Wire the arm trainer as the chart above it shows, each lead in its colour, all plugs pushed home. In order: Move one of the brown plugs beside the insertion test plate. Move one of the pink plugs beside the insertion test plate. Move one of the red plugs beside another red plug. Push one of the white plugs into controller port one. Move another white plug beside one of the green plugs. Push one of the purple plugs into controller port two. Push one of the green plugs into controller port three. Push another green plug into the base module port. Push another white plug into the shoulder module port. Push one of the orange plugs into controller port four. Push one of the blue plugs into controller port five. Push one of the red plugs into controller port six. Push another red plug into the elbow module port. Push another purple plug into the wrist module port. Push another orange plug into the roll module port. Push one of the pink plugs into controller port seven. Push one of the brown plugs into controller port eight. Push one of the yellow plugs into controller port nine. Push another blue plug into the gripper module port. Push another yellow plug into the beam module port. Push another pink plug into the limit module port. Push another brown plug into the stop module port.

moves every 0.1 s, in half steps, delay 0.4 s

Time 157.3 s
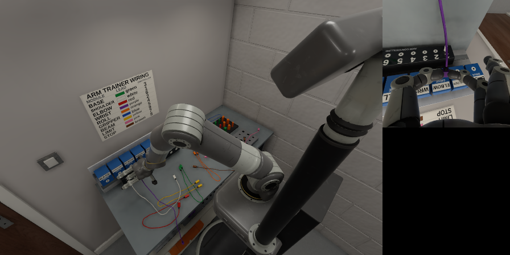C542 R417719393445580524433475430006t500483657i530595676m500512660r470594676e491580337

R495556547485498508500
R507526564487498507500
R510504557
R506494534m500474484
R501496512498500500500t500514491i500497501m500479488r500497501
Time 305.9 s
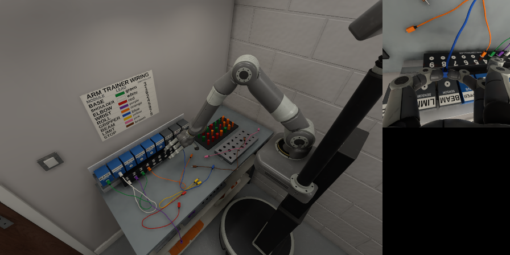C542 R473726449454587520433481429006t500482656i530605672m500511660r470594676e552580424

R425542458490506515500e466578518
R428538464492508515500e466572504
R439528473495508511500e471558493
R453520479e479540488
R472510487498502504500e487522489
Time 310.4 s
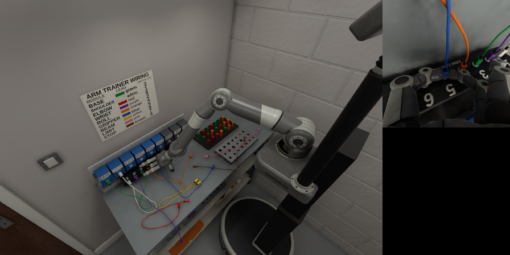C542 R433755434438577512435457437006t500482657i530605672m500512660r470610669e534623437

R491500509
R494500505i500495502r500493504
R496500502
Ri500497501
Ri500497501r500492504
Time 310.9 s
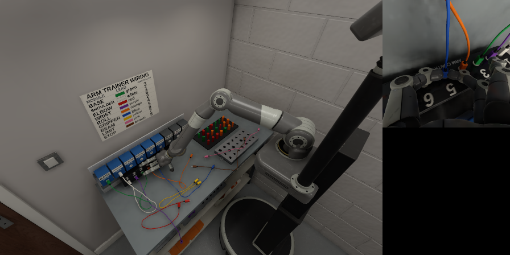C542 R432755435437577511436457437006t500482656i530602673m500512659r470609669e534624438

hold
Rt500513493m500478486r500495503
Rt500505498i500501500m500492496r500498501
Rt500499500m500500501r500500501
Rt500498500m500502500
Rt500497500m500503500r500499501
Rt500496500m500504499r500497502
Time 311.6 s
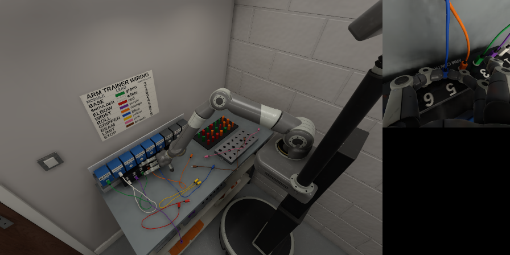C542 R432755435437577512435457437006t500482657i530595676m500511660r470609669e534623438

R500500500t500491501i500514492m500510500r500506496
Rt500491501i500517490r500508494
Rt500496501i500519488m500506500r500514488
Rt500501500i500515490m500502500r500511491
Rt500503500i500511491r500507494
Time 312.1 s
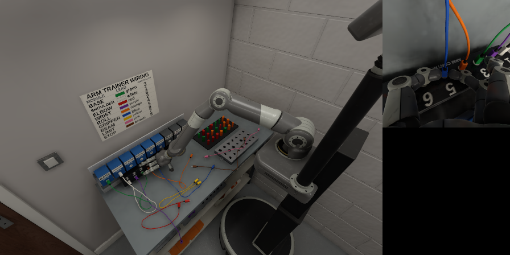C542 R431755436437577512435457437015t500477657i530597676m500516660r470609670e534623438

Ri500507494r500503497
R502498500r500505496
R511494493r500507494
R523486485
R534470484
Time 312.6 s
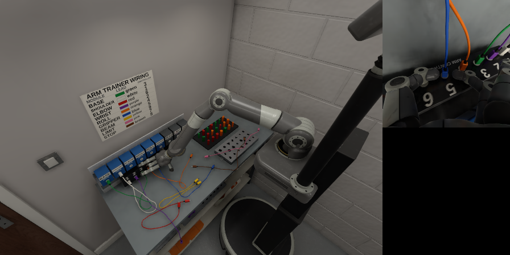C542 R431755436438577512435458437026t500473657i530621660m500523660r470618663e534623437

R544458481e516444498
R551448470502506498500e513430476
R551444452506512497500
R549448432508518495500
R547456414507522493500
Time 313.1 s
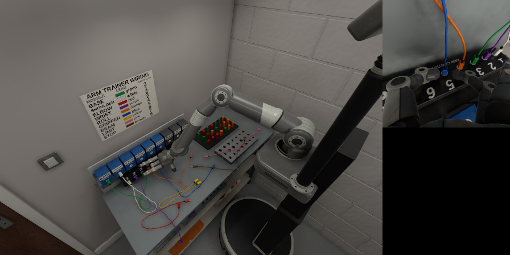C542 R437750433438577512435457437026t500474658i530624657m500523660r470624658e536618439

R548470404507526491500
R550480402507530489500
R550490402505532489500
R547496400503534488500
R547502400502534486500
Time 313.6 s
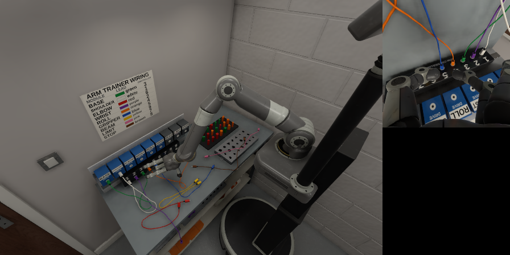C542 R451737416443578524425462446026t500474658i530624657m500523660r470624657e538600425

R547506400502536484500
R544518403500536482500
R540534409500534482500
R534554422502530482500
R527564439502526482500
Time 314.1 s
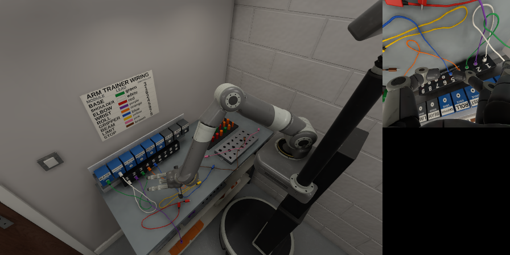C542 R464735390461582541409472470026t500474658i530624657m500523660r470625657e535597401

R520558460500520486500
R510542477501512490500
R503520492
R502506498
hold
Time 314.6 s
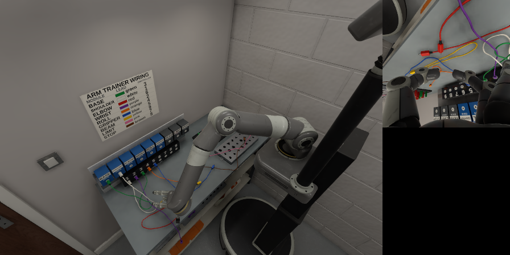C542 R474747369489586550401488498026t500474658i530624657m500523660r470625657e529613385

hold
hold
hold
R500504502500496500500
R501510506500492500500
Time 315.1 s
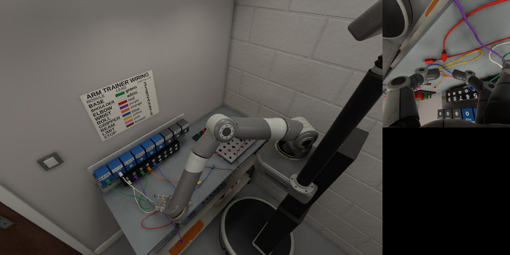C542 R475751367493586550400491501026t500474658i530624657m500523660r470625657e527620381

R501520508498486500500
R501528510498480500500
R499536512500476502500e495512511
R501540512500478502500
R501542508498486500500
R500540504498492500500
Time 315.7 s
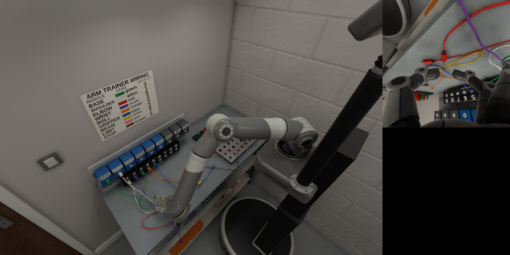C542 R475754368490586549400491495026t500474658i530624657m500523660r470625657e527620382

R500534502500496500500
R500524502
R500514500
hold
Rt500499502
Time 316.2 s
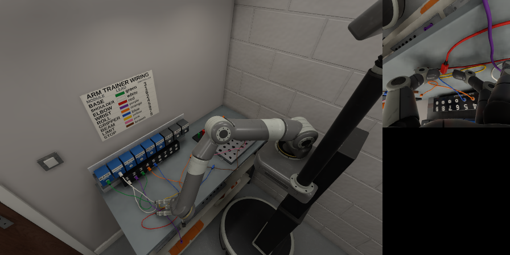C542 R475765371482587547403491479026t500474658i530624657m500523660r470625657e526626383

hold
Rt500502502m500496500
R498510498t500503502m500495500
Rm500495500
Rt500502502m500495500
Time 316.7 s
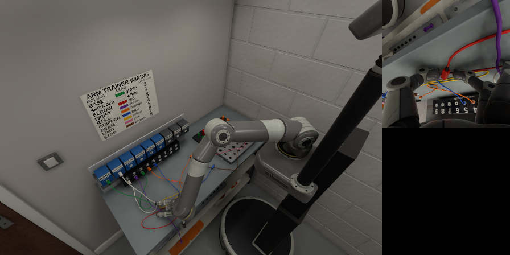C542 R475767371482587547403491479025t500475656i530624657m500523660r470625657e525628383

Rt500502502m500495500
Rm500495500
Rt500501500i500499501m500495497
Rt500507497i500494505m500485490r500497503
Rt500513493i500493506m500477484r500493506
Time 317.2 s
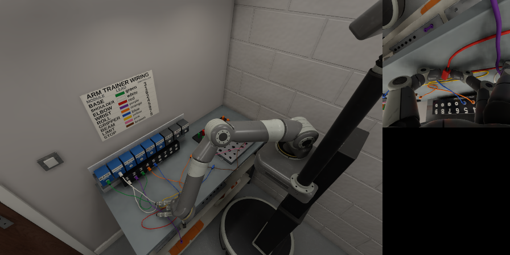C542 R475767371482587547403492479017t500478656i530624657m500518660r470625657e525628383

R498508500500500502500t500514493i500493506m500478485r500491508
Rt500515494i500492506m500476485r500492506
Rr500491506
Rt500515494i500492506m500475484r500494504
Rr500499501
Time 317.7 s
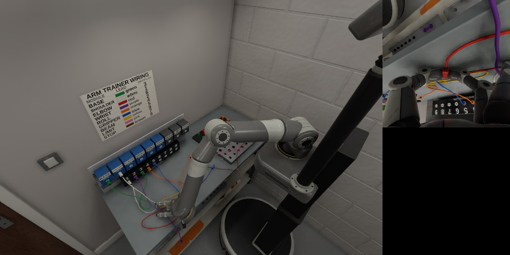C542 R475768371482587546403491479008t500481654i530623658m500512658r470622660e525628383

hold
hold
hold
R502498502
R502486502
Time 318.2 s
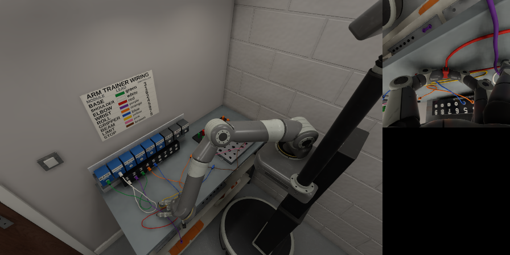C542 R474768371480587546403490479006t500482655i530621660m500512659r470605672e525628383

R500468502i500492506m500474482r500499500
R502456500t500513493i500492505m500475483
R500454500t500512495i500492505m500478487r500499501
R500460502t500508497i500492505m500483491r500501500
R500476502t500507498i500492505m500486493r500503498
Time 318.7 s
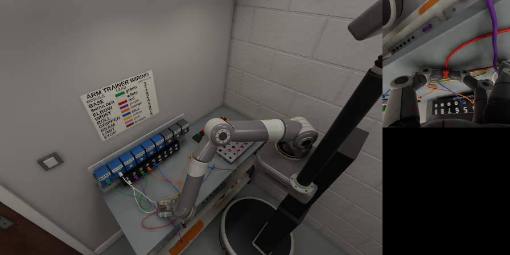C542 R474767371481587546403490479006t500483655i530617663m500512659r470608670e525626383

R500492500i500492505
Ri500491504r500503498
Ri500492504m500485492
hold
hold
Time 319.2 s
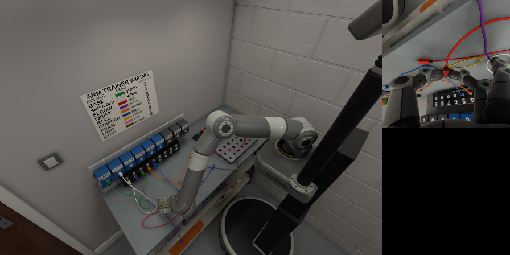C542 R475756371481587546403490479007t500482656i530605671m500512660r470604673e527618384

hold
R498492514
R495482531
R496472555498500502500
R498466575497500506500e511454559
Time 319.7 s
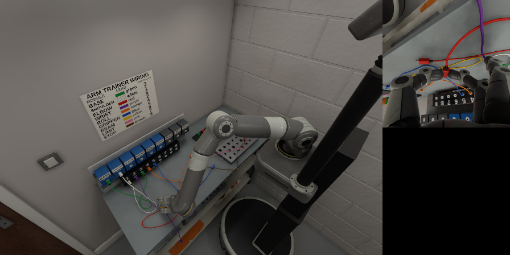C542 R475756371481586547403491479007t500482657i530595676m500512661r470604673e527618384

R500466591495498507500t500509496m500484490r500504498
R503470598493494507500t500508497m500485491
R497476601491488507500t500509496m500484490
R489484600491482507500t500511495m500481488r500499500
R472496596489478507500t500509496i500499500m500483490r500497502
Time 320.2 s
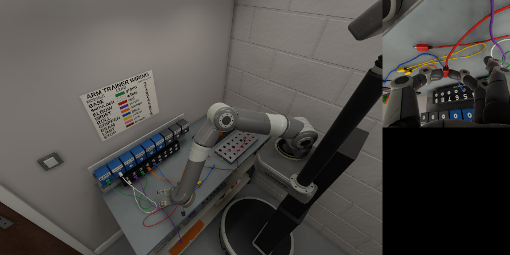C542 R474751382479586546403488479007t500482657i530594677m500512661r470604673e529611392

R458504591489474509500t500510495m500481488r500496502
R449510582491470511500t500512494i500501500m500478486r500496502
R443514571491468511500t500514493m500475484r500498501e513522581
R445514562489468513500t500515491m500473481r500497501e516532591
R446512560490468515500t500517490m500471479e520538592
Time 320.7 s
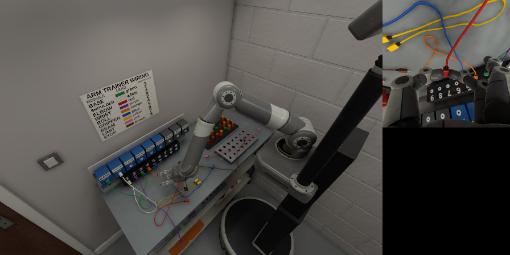C542 R470746408468588535408479467007t500482657i530594677m500512661r470606671e535600413

R450506558490470517500r500497501e529540597
R454500553490476517500r500496502
R463498544493484511500r500495502
R471496533497492506500
R483496514t500515492i500499500m500472481
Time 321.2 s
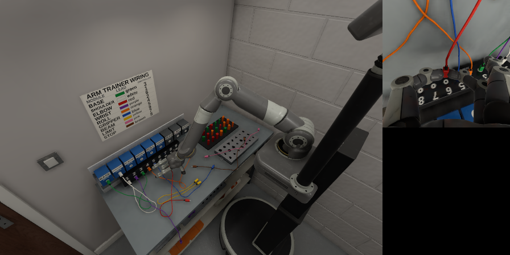C542 R456749428451586515424467445006t500483656i530595677m500512661r470600674e539606434

R494498505t500514493m500475483r500499501
Rt500511495i500497501m500480487r500496502
Rt500507497i500496501m500485491
Ri500498500r500498500
Ri500513494r500513494
